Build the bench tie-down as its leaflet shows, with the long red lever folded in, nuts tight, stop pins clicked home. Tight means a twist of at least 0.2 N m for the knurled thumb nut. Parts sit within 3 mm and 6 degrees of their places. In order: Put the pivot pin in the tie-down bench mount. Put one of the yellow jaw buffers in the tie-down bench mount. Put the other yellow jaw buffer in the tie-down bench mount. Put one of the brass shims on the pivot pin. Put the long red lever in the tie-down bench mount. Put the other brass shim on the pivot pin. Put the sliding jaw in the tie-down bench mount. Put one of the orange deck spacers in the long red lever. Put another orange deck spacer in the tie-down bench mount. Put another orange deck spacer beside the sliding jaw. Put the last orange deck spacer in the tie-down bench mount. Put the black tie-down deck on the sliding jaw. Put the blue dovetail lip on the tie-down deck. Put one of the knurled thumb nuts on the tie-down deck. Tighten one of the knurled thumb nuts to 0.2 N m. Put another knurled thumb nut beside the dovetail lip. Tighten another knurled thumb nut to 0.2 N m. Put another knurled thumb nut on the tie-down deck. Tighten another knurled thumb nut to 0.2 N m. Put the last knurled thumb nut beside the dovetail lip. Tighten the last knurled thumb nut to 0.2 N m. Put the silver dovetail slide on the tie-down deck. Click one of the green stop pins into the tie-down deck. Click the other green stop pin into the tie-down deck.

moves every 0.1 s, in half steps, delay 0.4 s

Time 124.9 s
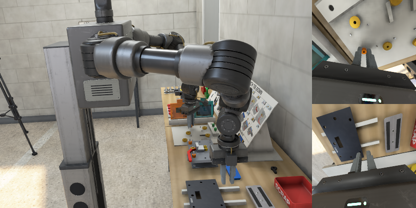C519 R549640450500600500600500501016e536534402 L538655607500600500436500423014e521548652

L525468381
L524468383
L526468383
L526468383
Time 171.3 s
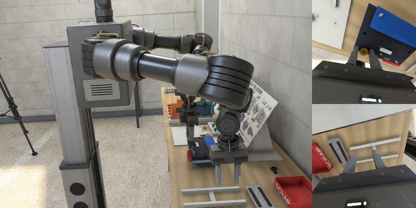C519 R550639450501600500400501497047e534540399 L530643542500600500526500403031e550546592

L500500500500386500500e504484491
L500500500500386500500
L500498500500388500500
L498498500500388502500
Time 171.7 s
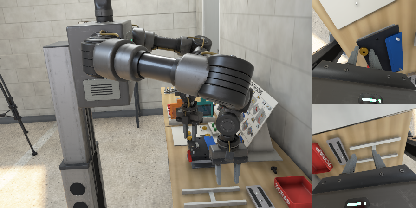C519 R549639450501600500400501497047e534540399 L530643542500600500587500450031e549549593

L499500502500388502500e497510505
L500500500500410500500
L500500500500452500500
L500500500500484500500
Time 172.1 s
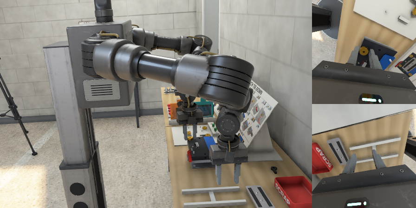C519 R549640449501600500400501497047e534540399 L530643542500600500597500526031e549548593

L500500500
hold
L500500500500502500469
hold
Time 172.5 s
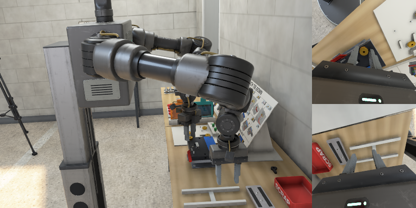C519 R550639450501600500400501497047e534540399 L530643542500600500572500570031e549550594

L500500500500500500500
hold
L500500500500506500500
L500500500500544500500
L500500500500584500500
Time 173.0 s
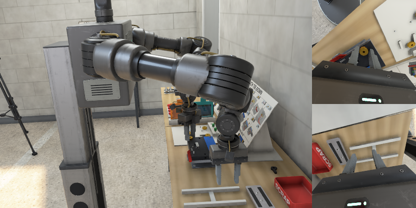C519 R549639450501600500400501497047e534540399 L530643542500600500572500569023e549550594

L500500500500608500500e504484491
L500500500500614500500
L500500500500614500500
L500500500500614500500
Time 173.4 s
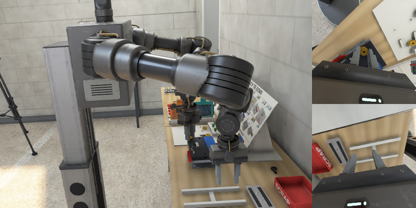C519 R549639450501600500400501497047e534540399 L530643542500600500579500562022e549550594

L500500500500614500500e504482491
L500500500500614500500
L500500500500614500500
L500500500500614500500
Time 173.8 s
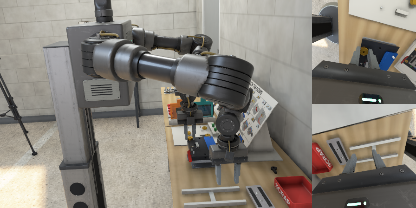C519 R549639450501600500400501497047e534540399 L530643542500600500600500491022e550547592

L500500500500614500500e504482491
L500500500500614500500
L500500500500614500500
L500500500500614500500
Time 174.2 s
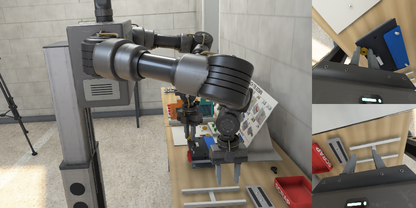C519 R549639450501600500400501497047e534540399 L530643542500600500564500423022e550544591

L500500500500612500500e504480491
L500500500500614500500
L500500500500614500500
L500500500500614500500
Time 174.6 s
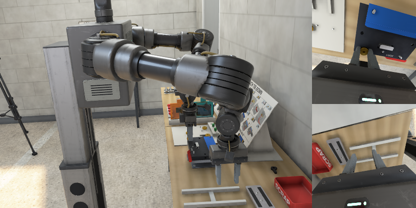C519 R549639450501600500400501497047e534540399 L530643542500600500489500401022e551542589

L500500500500614500500e501484487
L500500500500614500500
L500500500500614500500e499506506
L500500500500614500500
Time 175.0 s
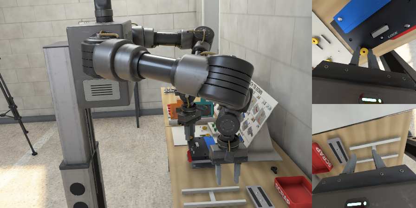C519 R549639450501600500400501497047e534540399 L530643542500600500423500437022e551538587

L500500500500614500500
L500500500500614500500
L500500500500614500500e501500506
L500500500500614500500
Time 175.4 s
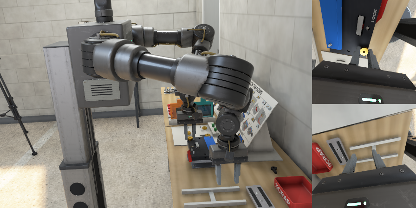C519 R549639449501600500400501497047e534540399 L530643542500600500401500511022e551537586

L500500500500614500500
L500500500500608500500
L500500500500572500500
hold
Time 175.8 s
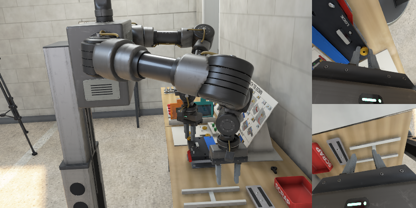C519 R549639449501600500400501497047e534540399 L530643542500600500437500578022e551537586

hold
hold
L500500500500500500510
L500500500500500500509
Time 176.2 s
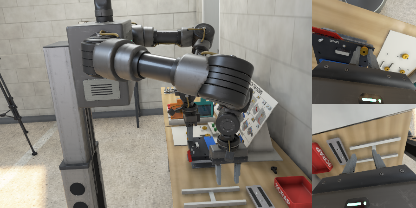C519 R549639450501600500400501497047e534540399 L530643542500600500500500600022e551535585

hold
hold
L500500500500492500500
L500500500500456500500
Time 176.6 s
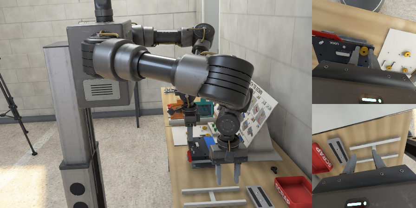C519 R549639450501600500400501497047e534540399 L530643542500600500503500600032e551535585

L500500500500416500500
L499500502500392500500
L500500502500388500500
L500500500500386500500
L500500500500386500500
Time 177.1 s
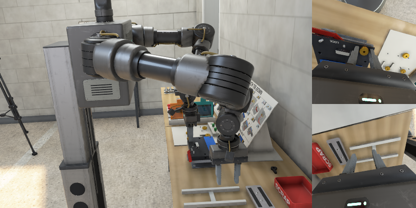C519 R549639450501600500400501497047e534540399 L530643542500600500492500600031e551536585

L500500500500386500500e497514507
L500500500500388500500
L500500500500386500500
L500500500500388500500
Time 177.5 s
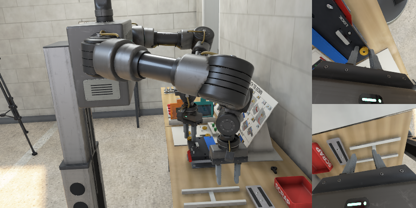C519 R550639450501600500400501497047e534540399 L530644542500600500426500567031e551539588

L500500500500386500500e497514505
L498500500500388500500
L500498500500386500500
L500500500500388500500
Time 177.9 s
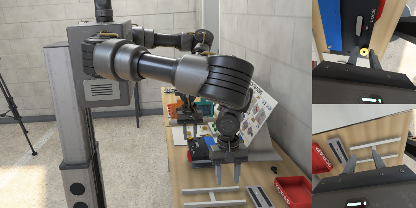C519 R549639450501600500400501497047e534540399 L530643542500600500400500495031e551543590

L500500500500388500500e497512503
L498500500500386500500
L500500500500386500500
L500500500500386500500
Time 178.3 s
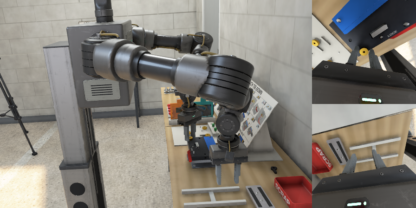C519 R549639450501600500400501497047e534540399 L530643542500600500433500425031e550545592

L500500500502386500500e499512502
L500500500500388500500e502490491
L500500500500388500500e504484491
L500500500500386500500
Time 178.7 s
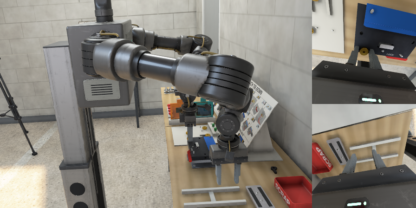C519 R550639450501600500400501497047e534540399 L530643542500600499505499400031e549548593

L498500500500386502500
L499500502500386500500e499506502
L500500500500388500500e504484493
L500500500500388500500
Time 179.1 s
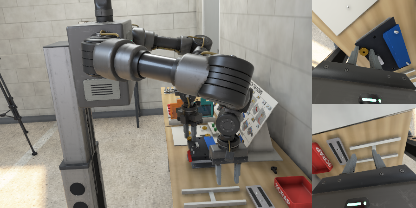C519 R550639450501600500400501497047e534540399 L530643542501600500574499433031e550548593

L500498498500386500500
L500498500500392500500e497510507
L500500502500430500500
hold
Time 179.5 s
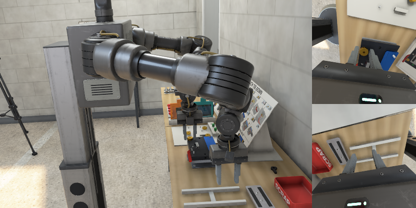C519 R550639450501600500400501497047e534540399 L530644542500600500600500505031e550548593

hold
L500500498500500500500
hold
hold
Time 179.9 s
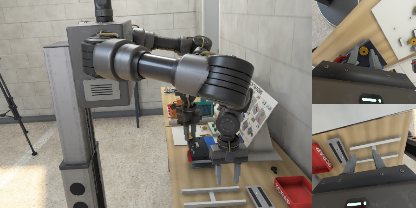C519 R550639450501600500400501497047e534540399 L530643542500600500574500567031e549549593

L500500502500500500469
hold
hold
hold
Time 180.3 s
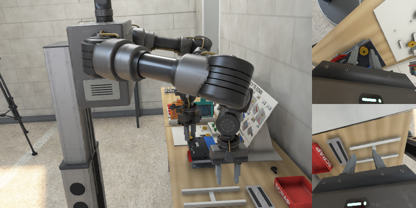C519 R550639449501600500400501497047e534540399 L530643542500600500573500569031e549549593

hold
hold
L500500500500524500500
L500500500500564500500
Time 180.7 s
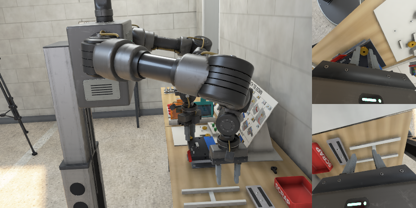C519 R549639450501600500400501497047e534540399 L530644542500600500573500569022e549550593

L500500500500596500500
L500500500500608500500e504482493
L500500500500608500500
L500500500500610500500
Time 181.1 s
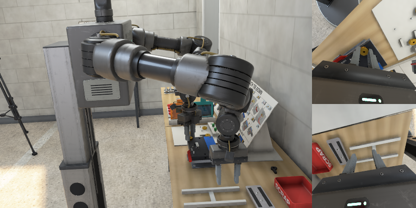C519 R549639450501600500400501497047e534540399 L530644542500600500579500561022e549549593

L500500500500610500500
L500500500500610500500e504482491
L500500502500612500500
L500500500500610500500
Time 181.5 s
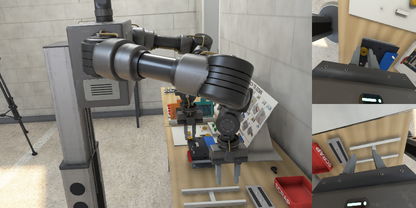C519 R549639450501600500400501497047e534540399 L530644542500600500600500492022e550547592

L500500500500610500500
L500500500500610500500
L500500500500610500500e504482491
L500500500500610500500
